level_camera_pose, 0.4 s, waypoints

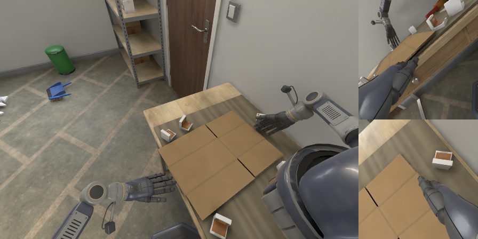R 359 587 423, -76 55 -36, 23 74 64, 29, tips 55 104 74, 26 140 101, 6 155 100, -17 146 96, -39 121 87. L -108 703 178, 26 96 8, -92 28 -29, 28, tips 55 -103 75, 26 -140 101, 4 -153 102, -18 -145 97, -40 -124 85. Base. Head -20 50. Camera 680, 0 77 64, 100 0 0
R590647356424555464523574564029t500500500i500500500m500500500r500500500l500500500 L473676294526596508408528471028t500500500i500500500m500500500r500500500l500500500 B500500500 E500500

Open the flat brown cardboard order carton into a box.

R588649354424553462521575563027t501500500i500504495m497497503r498498503l499501498 L476675297526596508408527471028t501500500i500497496m501500500l500501500 B500500501 E499500
